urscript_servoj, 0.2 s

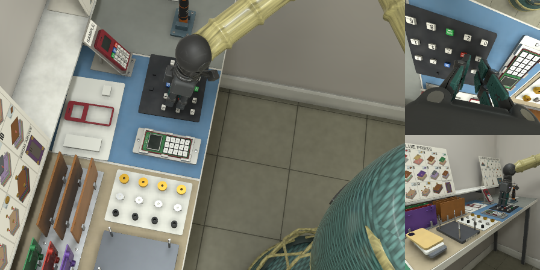R joints 100 28 70 111 86 65 -134, 683 29 859, 13 10 -99, -59 81 1, 21. Torso joints 610. Base. Camera 158 548 2245, 26 -32 -91, -70 -71 5
servoj([1.7508, 0.4967, 1.2134, 1.9305, 1.5093, 1.1417, -2.3302])
rq_move(208)
set_torso([0.610])
set_base([0.000, 0.000, 0.0000])

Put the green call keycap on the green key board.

servoj([1.7529, 0.5700, 1.1831, 1.9407, 1.4959, 1.1211, -2.3997])
set_base([0.000, 0.000, 0.0002])
